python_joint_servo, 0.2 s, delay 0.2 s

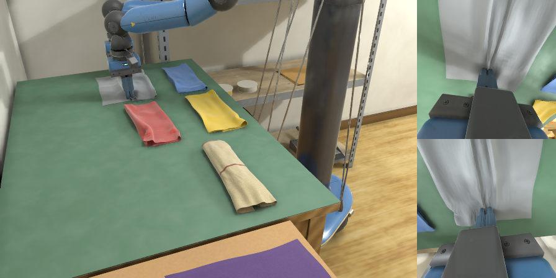R joints 4 25 71 0 -98 -92, 578 -249 814, -3 0 -100, 100 -3 -3, 4. L joints -28 46 34 1 -83 -64, 594 -63 814, -4 0 -100, -100 3 4, 2. Torso joints 687. Base. Camera 763 1102 1312, -30 -81 -50, -93 36 -2
right.servo_j([0.066, 0.438, 1.244, -0.003, -1.716, -1.607])
right.gripper.move(0.004)
left.servo_j([-0.490, 0.803, 0.601, 0.017, -1.440, -1.110])
left.gripper.move(0.002)
torso.move(0.687)
base.move(0.000, 0.000, 0.000)

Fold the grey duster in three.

right.servo_j([0.069, 0.419, 1.291, 0.004, -1.728, -1.601])
right.gripper.move(0.006)
left.servo_j([-0.491, 0.764, 0.691, 0.015, -1.481, -1.117])
left.gripper.move(0.000)
